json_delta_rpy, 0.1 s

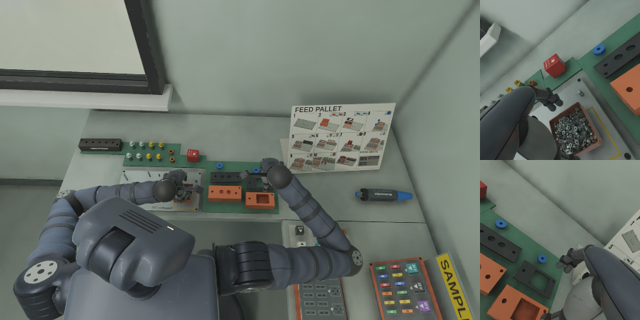R 419 -344 143, 0 0 -100, 99 -12 -1, 72, tips 15 3 124, 24 89 125, 6 91 125, -10 41 66, -21 39 60. L 449 -30 54, 0 0 -100, -99 11 0, 79, tips 15 0 124, 24 -94 125, 7 -94 125, -10 -43 56, -22 -42 51. Camera -83 -153 1062, 54 -10 -84, -11 -99 5

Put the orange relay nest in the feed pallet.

{"right": {"position": {"x": -7.0, "y": 2.0, "z": -17.2}, "grip": 0.67, "thumb": {"thumb_x": 0.0, "thumb_y": -4.7, "thumb_z": -1.0}, "index": {"index_x": 1.0, "index_y": 4.5, "index_z": -1.1}, "middle": {"middle_x": 0.0, "middle_y": 0.9, "middle_z": 0.0}, "ring": {"ring_x": 0.0, "ring_y": -1.0, "ring_z": 2.0}, "little": {"little_x": 0.0, "little_y": 0.0, "little_z": 1.0}}, "left": {"position": {"x": 3.4, "y": 14.4, "z": 14.5}, "rotation": {"roll": 0.4, "pitch": 0.2, "yaw": 2.0}, "grip": 0.90}}
